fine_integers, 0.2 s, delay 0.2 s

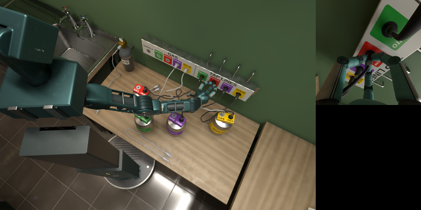R 302 -648 289, 73 -68 -10, 8 -6 100, 11, tips 0 -12 150, 14 8 150, -11 6 150. Base. Camera -261 -323 1293, 41 1 -91, -3 -100 -2
30175,-64772,28897,15631,6857,6087,1101,0,-1223,15000,1450,837,15041,-1079,623,14998,0,0,0

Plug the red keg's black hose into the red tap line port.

32218,-65600,28986,15611,6880,6109,4749,0,2542,11797,-2898,-1733,10123,3249,-1836,9964,-19,0,-10
